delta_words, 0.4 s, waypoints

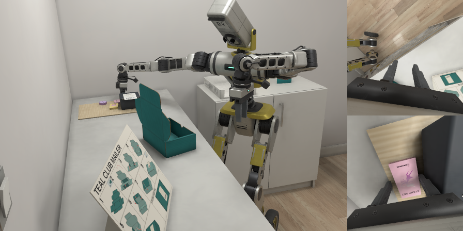R -369 712 2138, -11 99 -6, 23 -4 -97, 72. L 234 497 1221, 0 100 0, -57 0 -82, 40. Base. Camera 1534, -2 37 93, 100 5 0

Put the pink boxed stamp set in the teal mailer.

R right 0 close 18 L tipaway 0 B500500500
